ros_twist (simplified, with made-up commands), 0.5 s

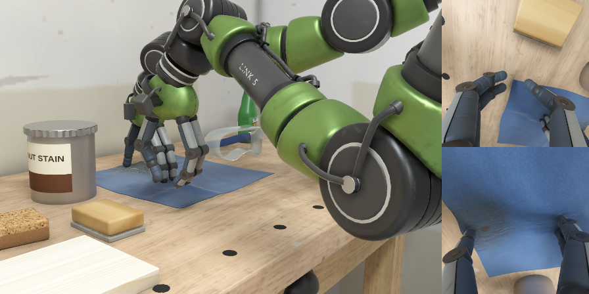R 796 -62 15, -1 0 -100, -99 17 0, 126, tips 0 -77 145, 12 73 146, -12 74 146. L 593 80 63, 0 0 -100, 98 18 0, 28, tips 0 23 145, 12 -22 146, -12 -22 146. Camera 95 594 247, 60 -77 -19, -79 -62 2

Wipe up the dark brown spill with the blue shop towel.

right_twist: {linear: {x: -0.026, y: -0.022, z: 0.001}, angular: {x: 0.00, y: 0.00, z: 0.00}}
right_gripper: {position: 0.126}
right_thumb: {thumb_x: 0.000, thumb_y: 0.002, thumb_z: 0.000}
right_index: {index_x: 0.000, index_y: 0.002, index_z: 0.002}
right_middle: {middle_x: 0.000, middle_y: 0.000, middle_z: 0.000}
left_twist: {linear: {x: -0.001, y: -0.001, z: 0.001}, angular: {x: 0.00, y: 0.00, z: 0.00}}
left_gripper: {position: 0.028}
left_thumb: {thumb_x: 0.000, thumb_y: 0.000, thumb_z: 0.000}
left_index: {index_x: 0.000, index_y: 0.000, index_z: 0.000}
left_middle: {middle_x: 0.000, middle_y: 0.000, middle_z: 0.000}
